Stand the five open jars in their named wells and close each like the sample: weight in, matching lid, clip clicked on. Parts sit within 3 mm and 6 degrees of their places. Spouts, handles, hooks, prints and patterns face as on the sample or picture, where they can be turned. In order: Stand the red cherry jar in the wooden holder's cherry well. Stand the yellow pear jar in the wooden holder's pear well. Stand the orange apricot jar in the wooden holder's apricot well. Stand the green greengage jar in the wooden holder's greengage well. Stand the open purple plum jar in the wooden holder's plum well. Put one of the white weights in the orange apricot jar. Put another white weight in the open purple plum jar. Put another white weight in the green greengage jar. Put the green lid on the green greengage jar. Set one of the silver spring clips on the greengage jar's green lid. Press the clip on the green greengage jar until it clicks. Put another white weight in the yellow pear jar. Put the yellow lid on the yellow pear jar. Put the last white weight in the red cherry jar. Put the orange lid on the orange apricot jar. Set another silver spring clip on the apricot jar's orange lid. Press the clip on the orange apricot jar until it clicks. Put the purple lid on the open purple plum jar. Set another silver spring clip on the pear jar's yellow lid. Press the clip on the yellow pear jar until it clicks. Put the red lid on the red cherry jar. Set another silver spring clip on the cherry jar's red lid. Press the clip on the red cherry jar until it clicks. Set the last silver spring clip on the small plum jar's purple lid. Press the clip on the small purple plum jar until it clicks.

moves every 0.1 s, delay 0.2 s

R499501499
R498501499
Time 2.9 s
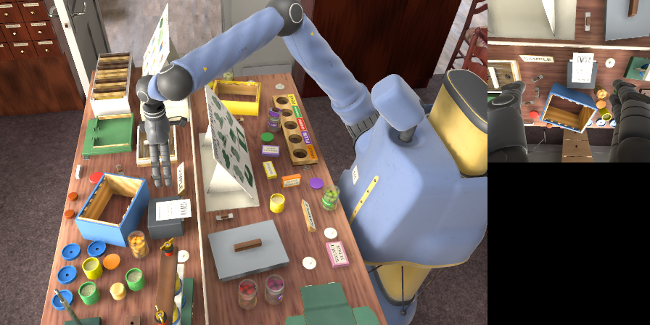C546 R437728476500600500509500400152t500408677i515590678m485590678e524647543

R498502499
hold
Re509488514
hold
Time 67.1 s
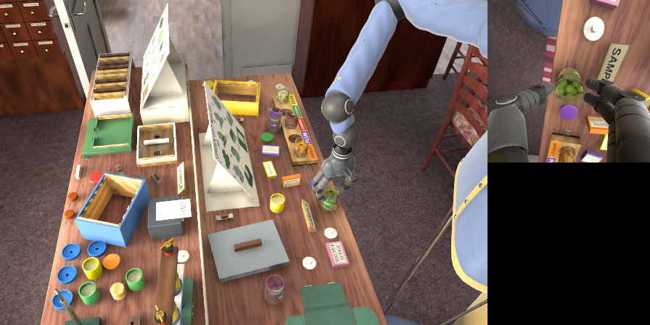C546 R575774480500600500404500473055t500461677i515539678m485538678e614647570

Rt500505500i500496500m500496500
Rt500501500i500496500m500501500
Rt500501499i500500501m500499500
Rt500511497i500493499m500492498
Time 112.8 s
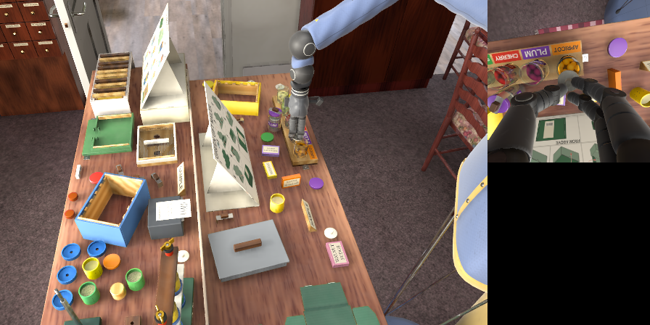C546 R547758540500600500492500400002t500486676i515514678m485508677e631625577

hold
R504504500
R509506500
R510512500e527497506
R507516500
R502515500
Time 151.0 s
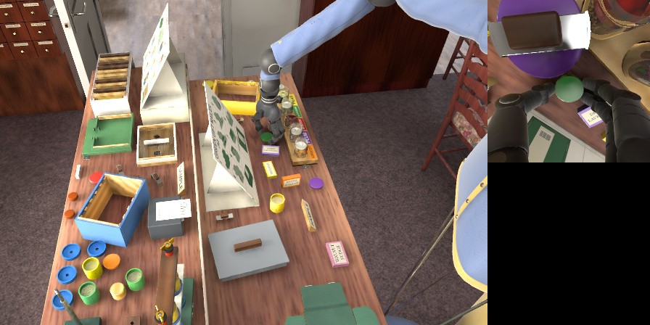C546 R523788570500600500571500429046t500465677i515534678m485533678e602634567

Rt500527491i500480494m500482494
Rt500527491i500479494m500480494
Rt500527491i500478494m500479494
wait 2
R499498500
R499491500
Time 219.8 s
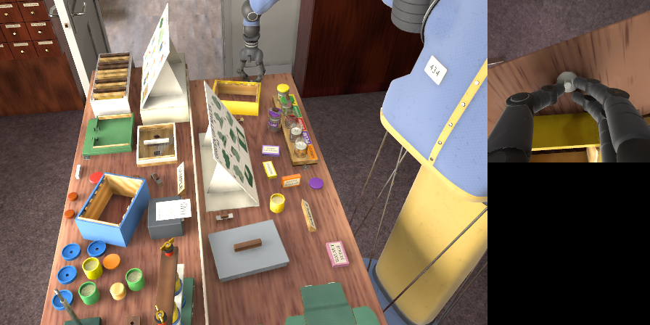C546 R510787666500600496597499475013t500482676i515517678m485517678e573618636

hold
Rt500502501i500497500m500496500e504496501
Rt500504501i500496501m500495500
Rm500495500
Rt500505500i500501500m500495500
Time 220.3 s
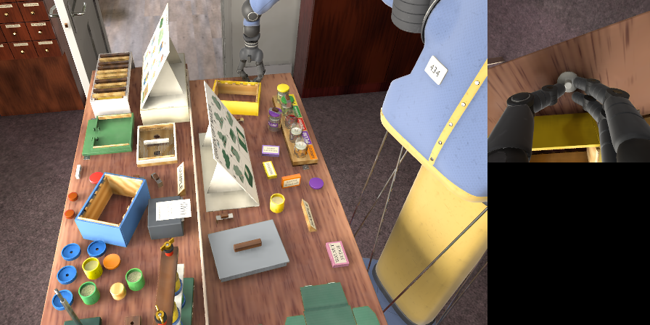C546 R510787666500600496597499475009t500484676i515516678m485515678e572618636

R499502499500500499500t500500499m500495500
Rt500501499i500498499m500499499
R499502498t500502499i500493499m500499499
Rt500504499i500494499m500499499
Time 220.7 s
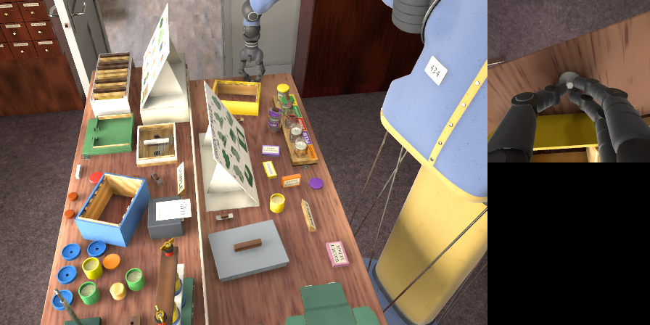C546 R510787666501600496597498475004t500487676i515517678m485509678e572618636

hold
hold
R499496498
R500489498
R501477495
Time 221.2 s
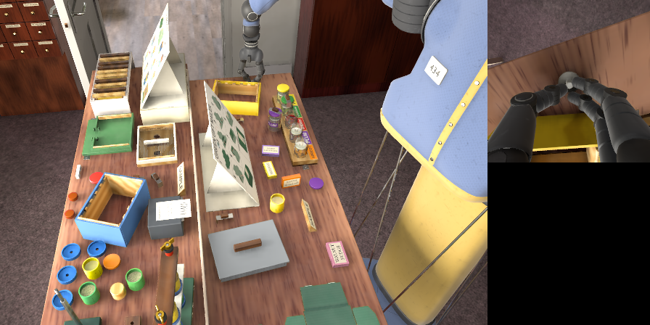C546 R510786666501600496597498475003t500487676i515515678m485509677e572618636

R504467490
R509461479500499500500e548483509
R513461468500497500500e553483508
R517467458500496500500e548483505
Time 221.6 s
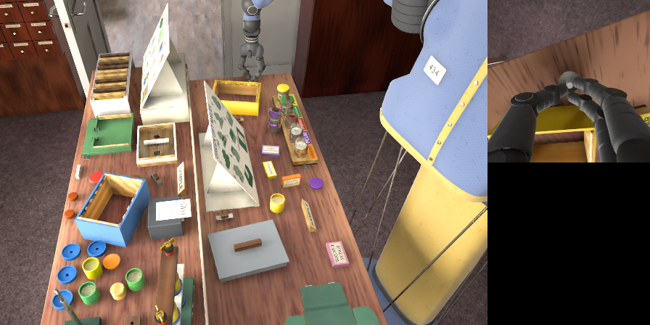C546 R511776664501600496597498475002t500487676i515515679m485509677e584612638

R520474453500494499500e544483503
R521481449499493499500e540485502
R522486447499493499500e537486501
R523491447499493499500e536488501
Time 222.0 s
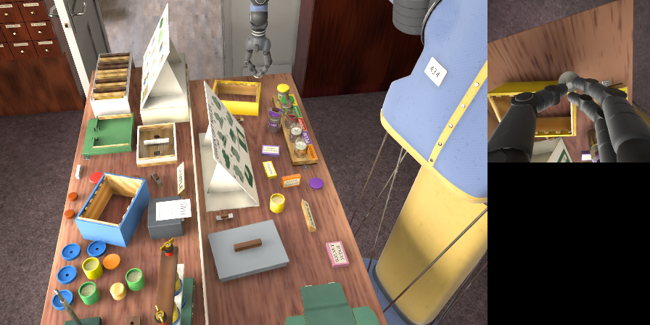C546 R519762647500600497598499482002t500487676i515515679m485509677e599606639

R523492448499493499500e534489500
R522491448499493499500e531489499
R523491447499493499500e533489499
R522490448499493500500e530489498
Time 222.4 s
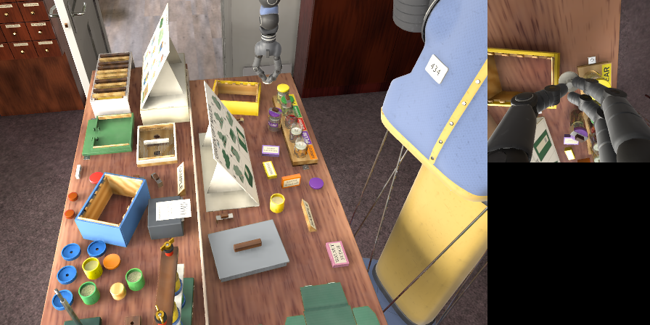C546 R529758625501600497600499492002t500487676i515515679m485509677e606603639

R523492446499493499500e529489499
R523494447499493499500e526491499
R523496448499493499500e524493499
R523499448499495499500e520495499
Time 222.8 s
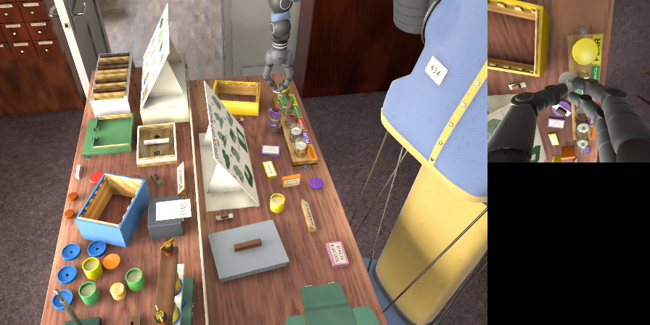C546 R538754603501600497600499502002t500487676i515515679m485509677e609601639

R521502451499496499500e515498499
R517507460
R512512470
R507512483
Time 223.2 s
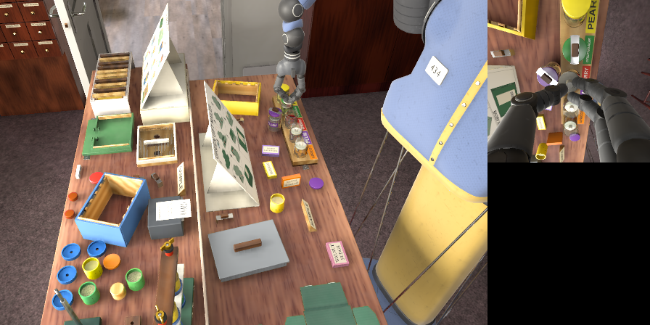C546 R548753582502600497600498509002t500487676i515515679m485509677e604602639

R503510491500500500500
R501506496t500502500i500494498
hold
hold
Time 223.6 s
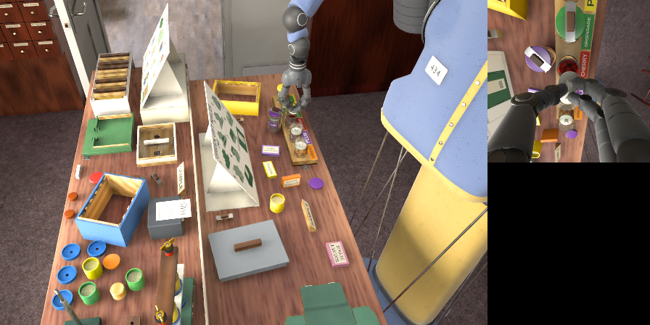C546 R551758576502600497600498509002t500487676i515515679m485509677e600604639

hold
Rt500504498i500495498
hold
hold
